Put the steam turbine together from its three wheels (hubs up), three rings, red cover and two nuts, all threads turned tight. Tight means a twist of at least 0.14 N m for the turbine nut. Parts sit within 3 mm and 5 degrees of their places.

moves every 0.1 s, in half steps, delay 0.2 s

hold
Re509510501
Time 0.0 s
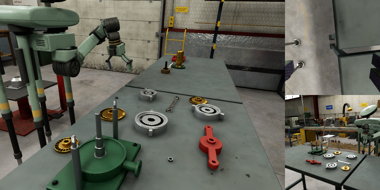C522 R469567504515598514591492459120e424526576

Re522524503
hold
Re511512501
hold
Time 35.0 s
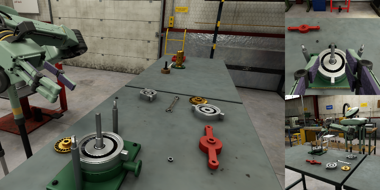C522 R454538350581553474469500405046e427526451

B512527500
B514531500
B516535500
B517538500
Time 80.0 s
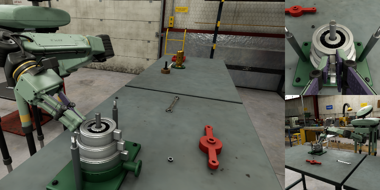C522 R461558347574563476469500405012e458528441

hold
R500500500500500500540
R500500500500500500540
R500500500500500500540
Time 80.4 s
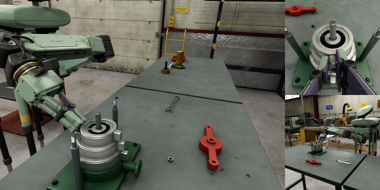C522 R462558347574563476469500405012e458528441

R500500500500500500540
R500500500500500500540
R500500500500500500540
R500500500500500500538
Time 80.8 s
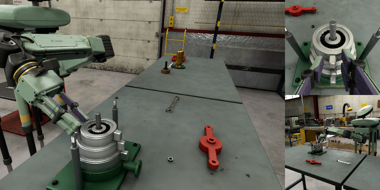C522 R462558347574563476469500405040e458528441

hold
hold
hold
hold
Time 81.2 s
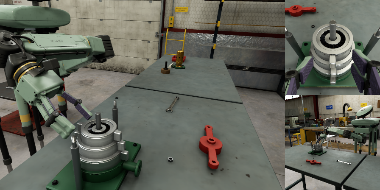C522 R462558347574563476469500405076e458528441

hold
R496486501
R489462504
R496436506
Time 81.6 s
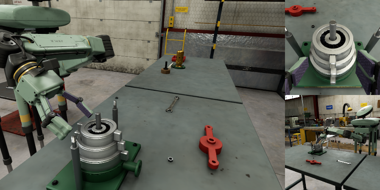C522 R462557347574563476469500405082e457528441

R514420510500504500500
R545422517501510502500
R577442523501518502500
R599468527500522500500e545516574
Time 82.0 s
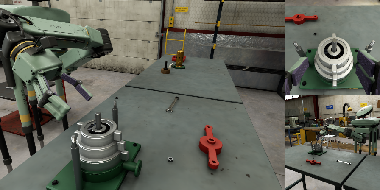C522 R464542349572564474466500406082e457522446

R605490527500524500500e555550566
R610502527500526500500e553560567
R609512525500524500500
R605518525500524500500
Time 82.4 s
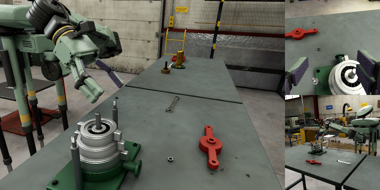C522 R487538354566565462450500414082e467529460

R607522524500526500500
R605528525500524500500
R605532525500524500500
R600534522500524500500
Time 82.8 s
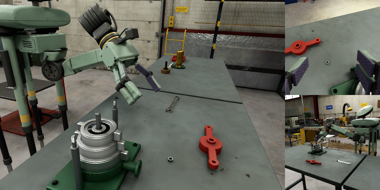C522 R509543360558565451435500424082e473538473

R602536521499524498500
R599542520499526498500
R597544519500526500500
R599550518500522500500
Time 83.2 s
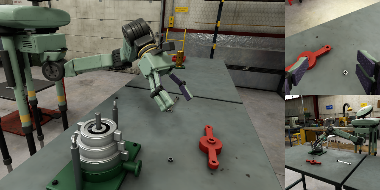C522 R531551364548565441422500437082e476548479

R591554514500518500500
R577556511500514500500
R553552502
R526538496499502498500
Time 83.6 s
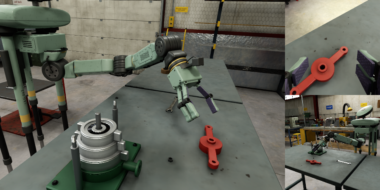C522 R550562368538566435414500449082e477555475

hold
R500502500
hold
R499500498
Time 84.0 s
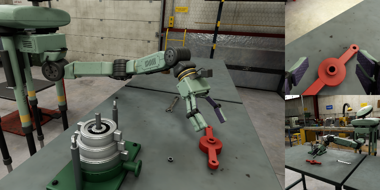C522 R554567367538565434413500450082e477558473

R501512496
R504530492
R506542492
R506540494500498500500
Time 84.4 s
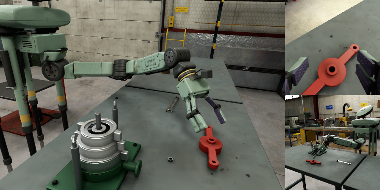C522 R554570366538565434413500450082e477559473

R503534497
R499528498
R500524500
R500522500
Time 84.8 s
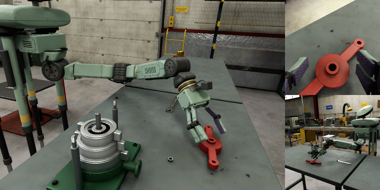C522 R555578365539565435414500449082e477563473

R501518502
R500510500
hold
hold
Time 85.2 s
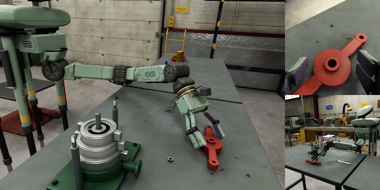C522 R555581365539565435414500449082e477565474

hold
R501500502500500500460
R501500502500500500460
R500500500500500500460
R500500500501500502460
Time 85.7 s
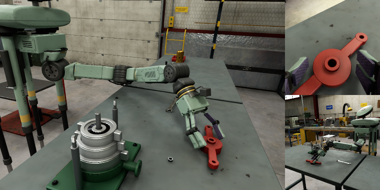C522 R555581366539565435414500449078e477565474

R500500500500500500460
R500500500500500500490
R500500500500500500490
R500500500500500500490
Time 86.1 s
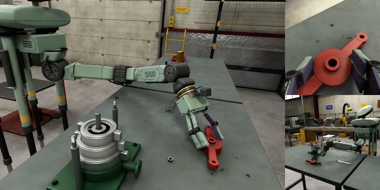C522 R555581366539565435414500449066e477565474

R496486499
R489462497
R470438491
R442424483e501474508
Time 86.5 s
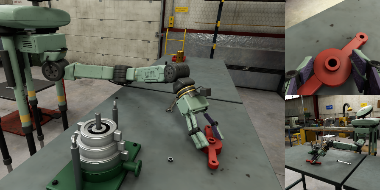C522 R555581366538566435414500449066e477563474

R422424479499502498500
R417432479
R414434475498504501500
R414438475
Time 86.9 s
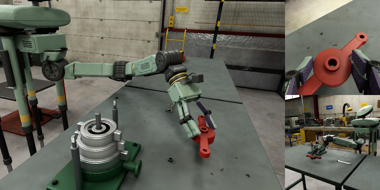C522 R542567362538566435414501450066e477557476

R410438475
R410442475499502498500
R407442474499504498500
R412446474500504500500
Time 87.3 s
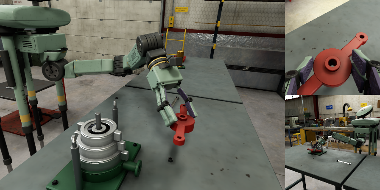C522 R524555357537566435413500451066e476551475

R409446473498504501500
R408448475
R408452475
R405454474498504501500e488474470
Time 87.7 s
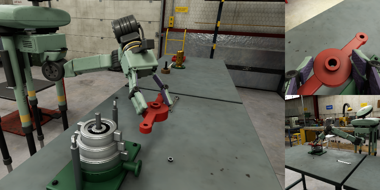C522 R505545351536566434412500453066e474543472

R407460474
R407470474
R422488479499502498500
R452514488
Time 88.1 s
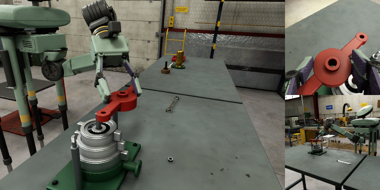C522 R485536345534566433411500454066e471537465

R482522495
R496514499
hold
hold
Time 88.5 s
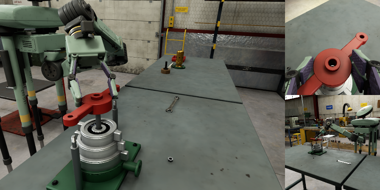C522 R476539342534566433411500455066e471538464

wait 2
R499494503
R499494504
hold
R499494503
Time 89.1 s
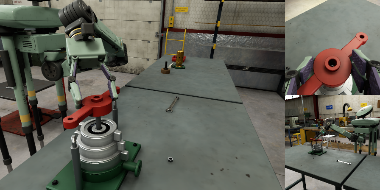C522 R476539343534566433411500455066e471538464

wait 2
R499498503
R497504503
R497516503
R499524503
